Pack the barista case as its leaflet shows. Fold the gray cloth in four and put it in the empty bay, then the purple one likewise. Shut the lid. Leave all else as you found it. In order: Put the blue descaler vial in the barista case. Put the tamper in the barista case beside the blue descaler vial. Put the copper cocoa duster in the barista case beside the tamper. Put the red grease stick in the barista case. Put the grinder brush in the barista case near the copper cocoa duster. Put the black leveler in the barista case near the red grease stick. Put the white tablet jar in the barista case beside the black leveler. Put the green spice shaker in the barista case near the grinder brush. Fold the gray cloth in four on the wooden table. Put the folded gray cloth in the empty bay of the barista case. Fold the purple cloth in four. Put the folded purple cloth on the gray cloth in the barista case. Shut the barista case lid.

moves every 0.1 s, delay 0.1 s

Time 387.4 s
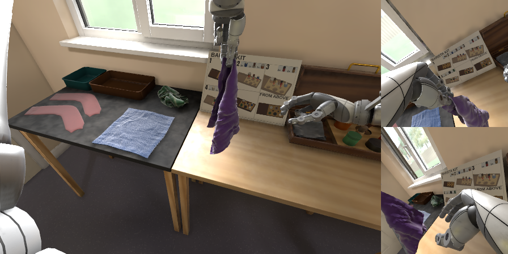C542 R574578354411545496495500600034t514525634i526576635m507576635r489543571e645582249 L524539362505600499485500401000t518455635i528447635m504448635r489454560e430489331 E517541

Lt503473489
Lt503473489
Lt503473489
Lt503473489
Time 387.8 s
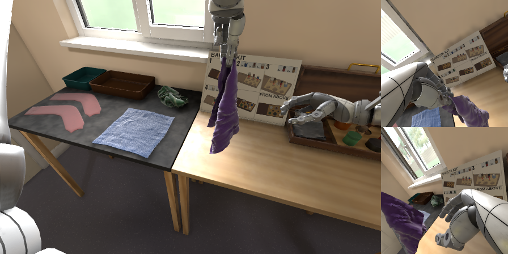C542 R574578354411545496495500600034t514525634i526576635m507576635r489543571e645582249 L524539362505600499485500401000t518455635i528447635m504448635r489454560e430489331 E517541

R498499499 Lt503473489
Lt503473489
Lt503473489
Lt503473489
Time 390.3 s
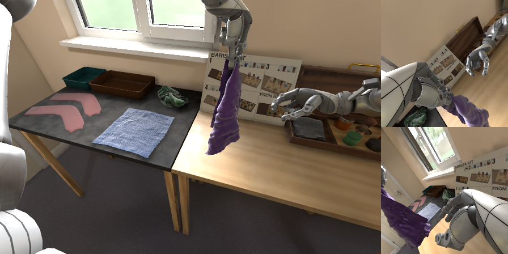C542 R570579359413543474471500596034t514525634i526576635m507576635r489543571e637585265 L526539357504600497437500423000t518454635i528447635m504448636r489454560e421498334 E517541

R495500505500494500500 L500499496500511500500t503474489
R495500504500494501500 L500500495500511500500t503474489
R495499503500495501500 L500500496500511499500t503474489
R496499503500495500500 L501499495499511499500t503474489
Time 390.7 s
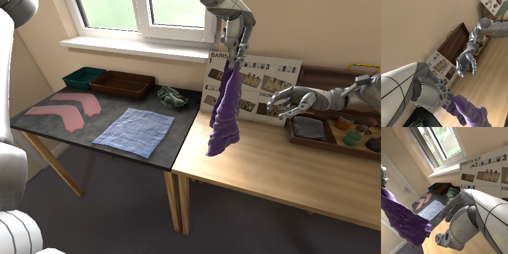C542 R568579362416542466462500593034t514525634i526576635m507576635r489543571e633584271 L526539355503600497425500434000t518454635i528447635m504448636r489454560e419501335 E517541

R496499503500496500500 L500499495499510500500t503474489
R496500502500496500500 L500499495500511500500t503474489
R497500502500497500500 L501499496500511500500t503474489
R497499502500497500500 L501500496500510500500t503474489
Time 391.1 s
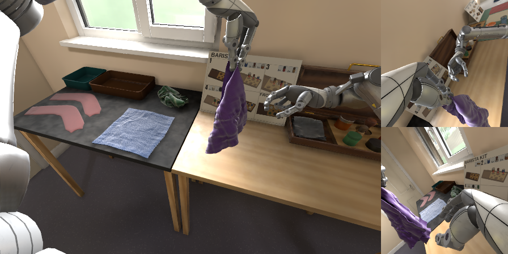C542 R566580363418541460457500590034t514525634i526576635m507576635r489543571e630584276 L526539353502600496415500447000t518454635i528447635m504448636r489454560e418504336 E517541

R497499501500497500500 L500499496500508500500t503474489
R498499500 L500499497500507500500t503474489
R499499500500499500500 L500499497500506500500t503474489
R499499500500499500500 L500499497500504500500t503474489
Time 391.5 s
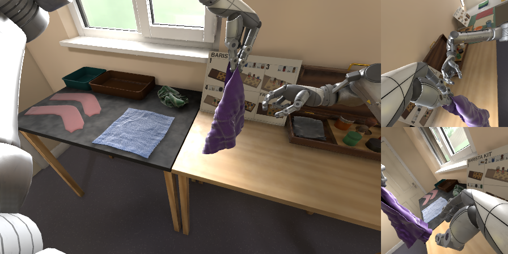C542 R566580364420541457453500588034t514525634i526576635m507576635r489543571e628583278 L527539352502600496409500458000t518454635i528447635m504448636r489454560e419507338 E517541

L499500498500502500500t503474489
Lt503474489
R499499499 Lt503474489
Lt503474489
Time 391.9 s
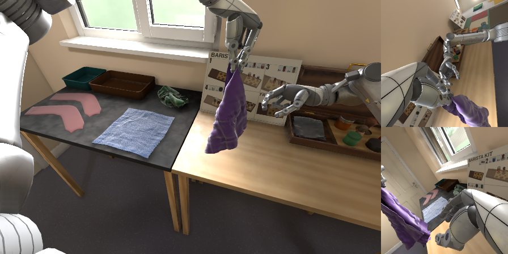C542 R565580364420541456452500588034t514525634i526576635m507576635r489543571e627583279 L527540352501600496408500462000t518454635i528447635m504448636r489454560e419508338 E517541

Lt503474489
Lt503474489
Lt503474489
Lt503474489
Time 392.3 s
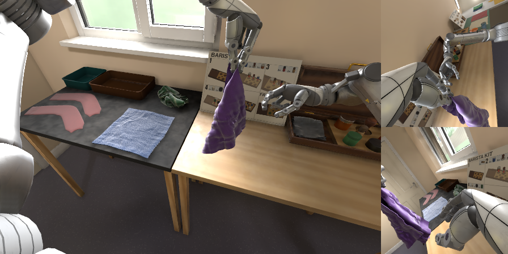C542 R565580364420541456452500588034t514525634i526576635m507576635r489543571e627583279 L527540352501600496408500462000t518454635i528447635m504448636r489454560e419508338 E517541

Lt503474489
Lt503474489
Lt503474489
Lt503474489
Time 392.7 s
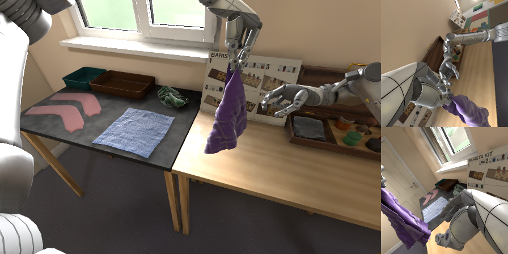C542 R565580364420541456452500588034t514525634i526576635m507576635r489543571e627583279 L527540352501600496408500461000t518454635i528447635m504448636r489454560e419508338 E517541

Lt503474489
Lt503474489
Lt503474489
Lt503474489
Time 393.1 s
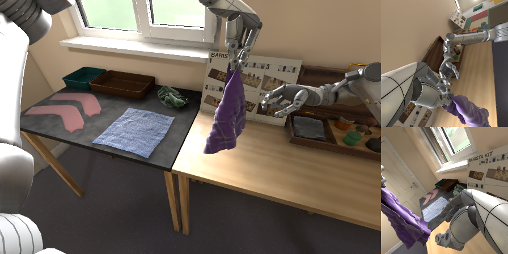C542 R565580364420541456452500588034t514525634i526576635m507576635r489543571e627583279 L527540352501600496408500461000t518454635i528447635m504448636r489454560e419508338 E517541

Lt503474489
Lt503474489
Lt503474489
Lt503474489
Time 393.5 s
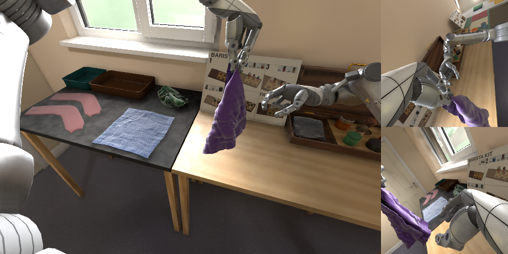C542 R565580364420541456452500588034t514525634i526576635m507576635r489543571e627583279 L527540352501600496408500461000t518454635i528447635m504448636r489454560e419508338 E517541

Lt503474489
Lt503474489
Lt503474489
Lt503474489
R498499499500499500500 Lt503474489
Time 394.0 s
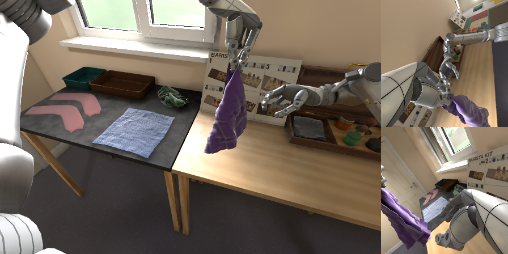C542 R565580364420541456452500588034t514525634i526576635m507576635r489543571e627583279 L527540352501600496408500461000t518454635i528447635m504448636r489454560e419508338 E517541

R496499498 Lt503474489
R493499497500497501500t500501500m500499500 Lt503474489
R489499495499495502500 Lt503474489
R485499494499494502500 Lt503474489
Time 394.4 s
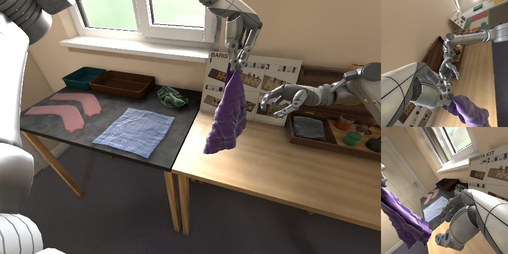C542 R564580363421541455450500587034t514526634i526576635m507576635r489543571e627583280 L527540352501600496408500461000t518454635i528447635m504448636r489454560e419508338 E517541

R483499494499493501500t501507499i499496500m500497499r500500499 Lt503474489
R482499494499493501500t500502500i500498500m500498500r499500500 Lt503474489
R482500493499493502500t500505499i500498499m500497499r500500499 Lt503474489
R483500493499493502500t500498500i501500500m500500501r500500501 Lt503474489
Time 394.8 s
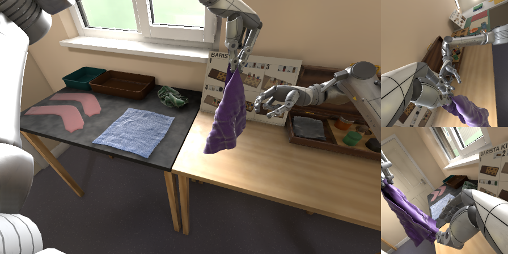C542 R558580361425538446442500582027t515530634i525573635m506573635r489543571e623584283 L527540352501600496408500461000t518454635i528447635m504448636r489454560e419508338 E517541

R483500493499494502500i500500501 Lt503474489
R485501492499495501500i500500501 Lt503474489
R487502492499496500500t500499501 L500499498t503474489
R489502492e498501501 Lt503474489
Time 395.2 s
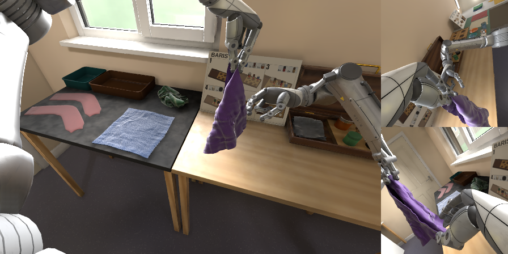C542 R551580358429535439435500576029t515528634i526573636m507573636r489543572e620585286 L527540352501600495408500461000t518454635i528447635m504448636r489454560e419508338 E517541

R490502491500499501500t500501500m500499499e500503499 Lt503474489
R491502491 Lt503474489
R490503491 Lt503474489
R490504491 Lt503474489
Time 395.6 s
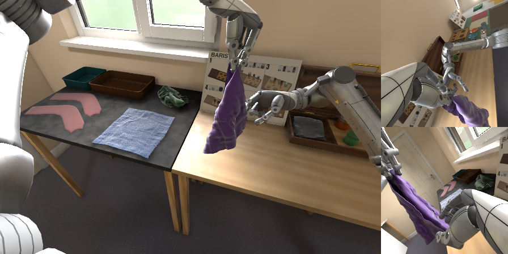C542 R547581355430534437433500574028t515529634i526573636m506572635r489543572e620587285 L527539352501600496408500461000t518454635i528447635m504448636r489454560e419508338 E517541

R490504490 Lt503474489
R491503491 Lt503474489
R493503493 Lt503474489
R495502495 Lt503474489
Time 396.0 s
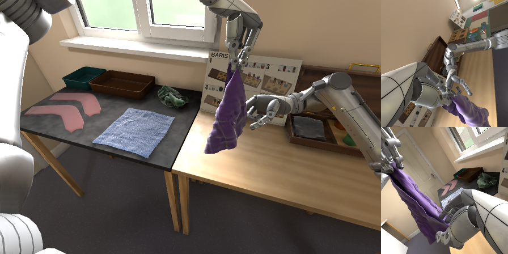C542 R543583351430534437433500574027t515529634i526573636m506572635r489543572e620589283 L527539352501600495408500461000t518454635i528447635m504448636r489454560e419508338 E517541

Lt503474489
R499499498 Lt503474489
Lt503474489
Lt503474489
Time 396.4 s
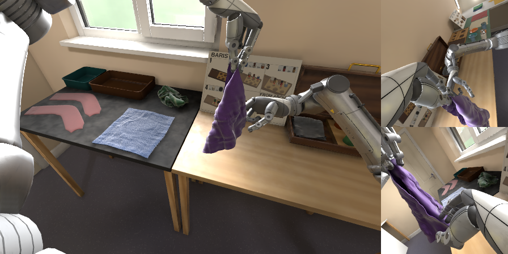C542 R541584350430534437433500575027t515529634i526573636m506572635r489543572e620590282 L527539352501600495408500461000t518454635i528447635m504448636r489454560e419508338 E517541

Lt503474489
Lt503474489
R501499499 Lt503474489
Lt503474489
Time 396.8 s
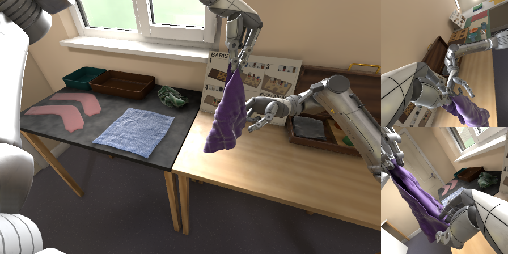C542 R541584350430534437433500575027t515529634i526573636m506572635r489543572e620590282 L527539352501600495408500461000t518454635i528447635m504448636r489454560e419508338 E517541

Lt503474489
Lt503474489
Lt503474489
Lt503474489
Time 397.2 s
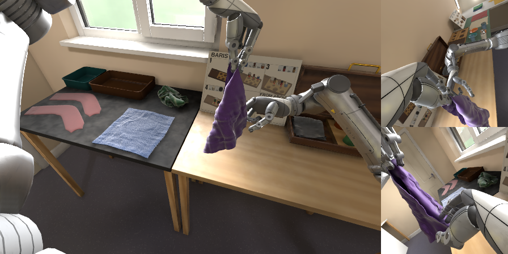C542 R542584350430534437433500575027t515529634i526573636m506572635r489543572e621590282 L527539352501600495408500461000t518454635i528447635m504448636r489454560e419508338 E517541

Lt503474489
Lt503474489
Lt503474489
R499500498t500502500i500498499m500498500 Lt503474489
R498500498t500504499i499496499r500500499 Lt503474489
R498500499t500499500i500499500m500500501 Lt503474489
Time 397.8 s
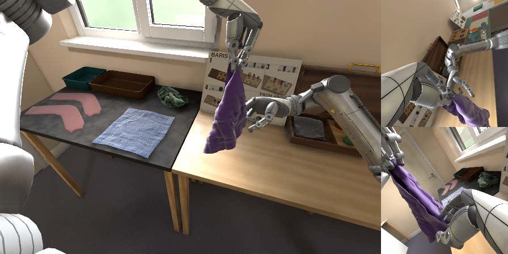C542 R542584350430534437433500575025t515530634i526572635m506571635r489543572e621590282 L527539352501600495408500461000t518454635i528447635m504448636r489454560e419508338 E517541

R497500499t500502500i500498500m500498500 Lt503474489
Rt500503500i500499500 Lt503474489
R497500498t500499500i500499500m500499500 Lt503474489
Rt500501500i500497500m500497500 Lt503474489
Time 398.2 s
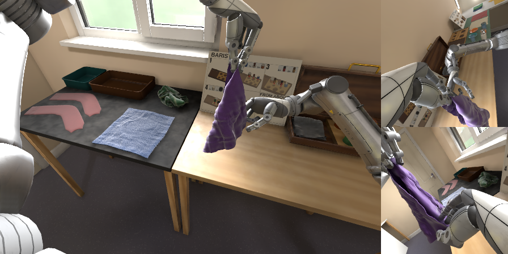C542 R541584350430534437433500575020t516533634i525569635m506569635r489543571e620591282 L527539352501600495408500461000t518454635i528447635m504448636r489454560e419508338 E517541

Rt500503500i500496500m500495500 Lt503474489
R499499499t500503501i500496500 Lt503474489
Rt500503500 Lt503474489
Rt500503499i500498499m500498499 Lt503474489
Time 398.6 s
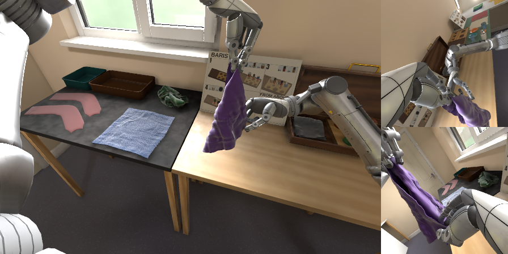C542 R540584350430534437433500575014t516534634i526565635m506565635r489543571e620591282 L527539352501600496408500461000t518454635i528447635m504448636r489454560e419508338 E517541

Rt501510497i499495498m500495498r500500498 Lt503474489
Rt500501500i500499500m500500501r500500501 Lt503474489
Rt499498501i500502501m500501501r500500501 Lt503474489
Rt500503499i500499500m500498499r500500499 Lt503474489
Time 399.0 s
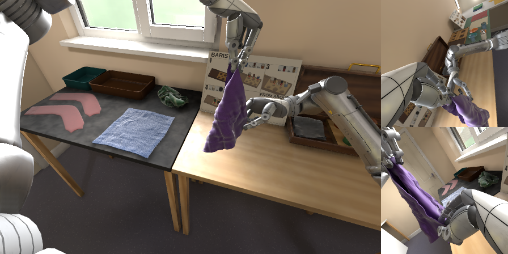C542 R540584350430534437433500574007t517539633i525563634m506563635r489543571e620591282 L527539352501600495408500461000t518454635i528447635m504448636r489454560e419508338 E517541

Rt500499501i500500501m501500500r500500501 Lt503474489
Rt500502500i500499500m500499500r500500501 Lt503474489
Rt500509497i499496498m500495498r500500498 Lt503474489
Rt500500501i500499500m500500501r500501500 Lt503474489
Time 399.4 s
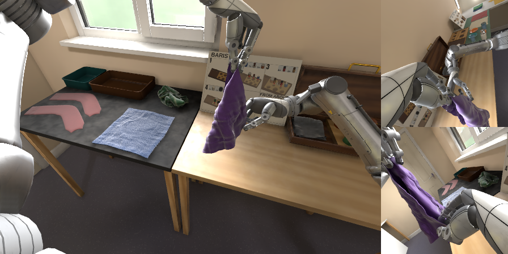C542 R540584350430534437433500575006t517540634i525562635m507562635r489543571e620591282 L527539352501600495408500461000t518454635i528447635m504448636r489454560e419508338 E517541

Rt499498501m500501501r500500501 Lt503474489
Rt500505498i500498499m500498499r500500499 Lt503474489
Rt501517494i499491497m499492496r500500497 Lt503474489
Rt499497501i501502501m500501501r500500501 Lt503474489
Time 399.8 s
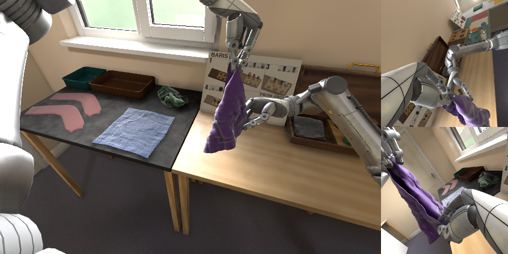C542 R540584350430534437433500575000t518544632i525560634m507559634r489544570e620591282 L527539352501600495408500461000t518454635i528447635m504448636r489454560e419508338 E517541

Rt499493502i500504501m500499501 Lt503474489
Rt499500500i499500500r500500502 Lt503474489
Rt501512496i499494498m500495497r500500497 Lt503474489
Rt502521492i498489496m499492495 Lt503474489
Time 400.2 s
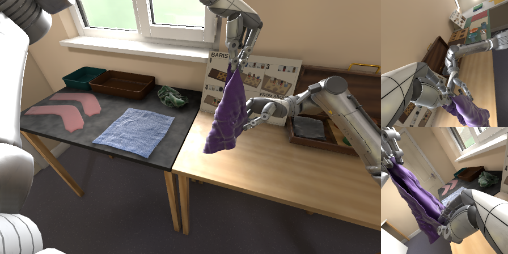C542 R540584350430534437433500575001t517542633i525561635m507558635r489544571e620591282 L527539352501600495408500461000t518454635i528447635m504448636r489454560e419508338 E517541

Rt499495502i501501501m500499501r500500501 Lt503474489
Rt499499501m500501501r500500502 Lt503474489
Rt500508497i499496498m500497498r500500499 Lt503474489
Rt502519492i498490496m499492495r500500497 Lt503474489
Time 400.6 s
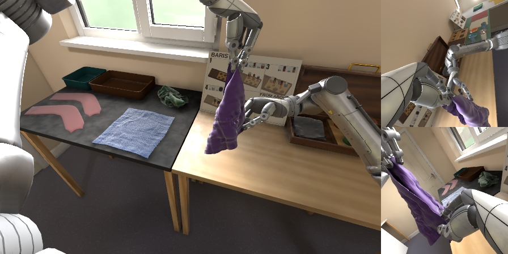C542 R540584350430534437433500575000t517544634i526561635m506557634r489544571e620591282 L527539352501600495408500461000t518454635i528447635m504448636r489454560e419508338 E517541

Rt502519492m499490496r500500497 Lt503474489
Rt502518492i498491497m500491496r500500497 Lt503474489
Rt501518493r500500497 Lt503474489
Rt501518493r500500497 Lt503474489
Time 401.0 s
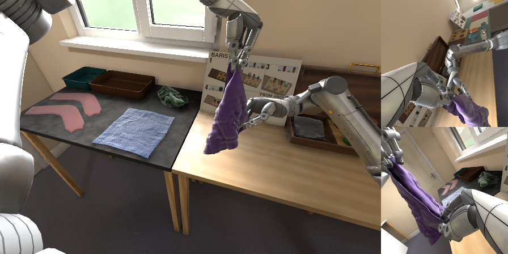C542 R540584350430534437433500575000t518546633i525559635m506555634r489544566e620591282 L527539352501600496408500461000t518454635i528447635m504448636r489454560e419508338 E517541

Rt501518492r500501497 Lt503474489
Rt502518492r500501497 Lt503474489
Rt502518492i499490496 Lt503474489
Rt501518492r500501498 Lt503474489
Rt501518492 Lt503474489
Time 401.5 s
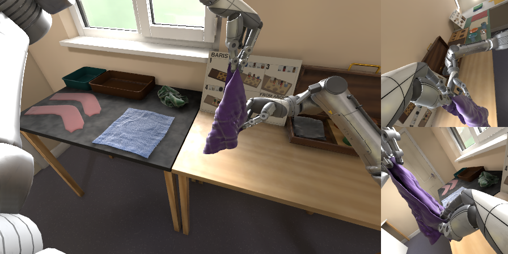C542 R540584350430534437433500575000t518546633i526559635m507556634r489545562e620591282 L527539352501600495408500461000t518454635i528447635m504448636r489454560e419508338 E517541

Rt501518493r500501499 Lt503474489
Rt501517493r500501499 Lt503474489
Rt501517493m499491496 Lt503474489
Rt501517493 Lt503474489
Rt501518493 Lt503474489
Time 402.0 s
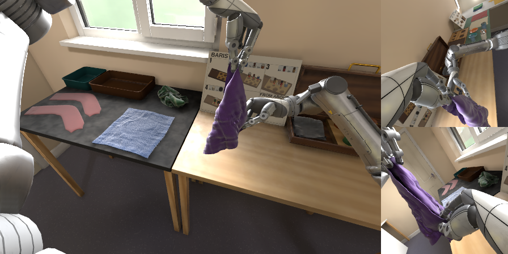C542 R540584350430534437433500575000t518547633i526559635m507556634r489546560e620591282 L527539352501600495408500461000t518454635i528447635m504448636r489454560e419508338 E517541

Rt501518492 Lt503474489
Rt502518492 Lt503474489
Rt502518492 Lt503474489
Rt501518492 Lt503474489
Rt501518492 Lt503474489
Rt501518492 Lt503474489
R500499499500500499500t501518492 Lt503474489
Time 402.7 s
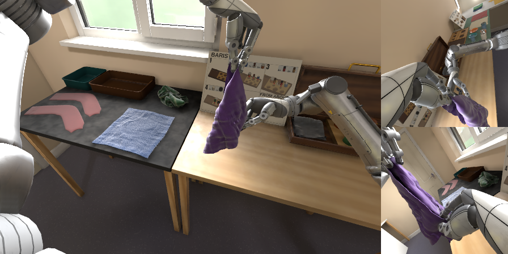C542 R540584350430534437433500575000t518547633i526559635m506556634r489546560e620591282 L527539352501600496408500461000t518454635i528447635m504448636r489454560e419508338 E517541

R501499499501500499500t501518492 L499499499500499500500t503474489
R502498499502501498500t501518492 L499500499500497499500t503474489
R504497499502502497500t501518492 L498501498499496499500t503474489
R506496499503502495500t501518492 L498502497499494499500t503474489
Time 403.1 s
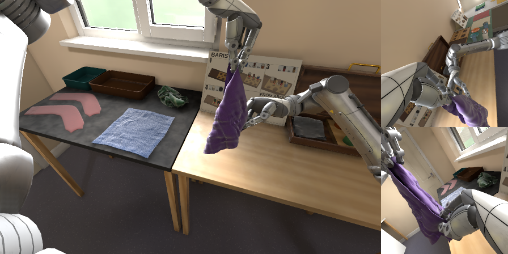C542 R541584350430537439434500575000t518547633i526559635m506556634r489546560e621590282 L527540352502600495409500459000t518454635i528447635m504448636r489454560e419508338 E517541

R508495499504503494500t501518492 L498503497499491499500t503474489e498494496
R509494498505503493500t501518492 L498504497499489499500t503474489
R511494498506504492500t501518492 L497504497499488499500t503474489
R513493499507505491500t501518492 L496505498499487499500t503474489
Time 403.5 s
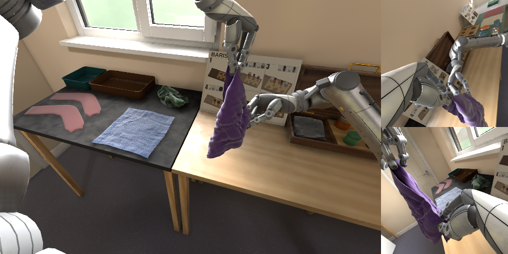C542 R545583350431547444437501578000t518547633i526559635m506556634r489546560e624587280 L526541351504600494415500447000t518454635i528447635m504448635r489454560e417505336 E517541

R513493499507505490500t501518492 L496505497499486499500t503474489
R513493499507504490500t501518492 L496505497499485498500t503474489
R513493498508504490500t501518492 L496506497499485498500t503474489
R513492499508505489500t501518492 L496506497498486499500t503474489
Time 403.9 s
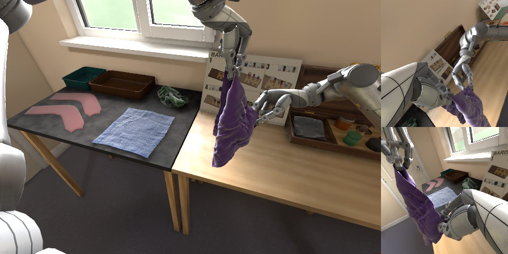C542 R551581351436561454443501582000t518547633i526559635m506556634r489546560e630581277 L525544351508599493428501430000t518454635i528447636m504448635r489454560e415503334 E517541

R513492499507505489500t501518492 L497505496498486499500t503474489
R513493499507505490500t501518492 L497506496499485499500t503474489
R512493499507505490500t501518492 L496506497499485499500t503474489
R509492499507505489500t501518492 L496507496499486500500t503474489
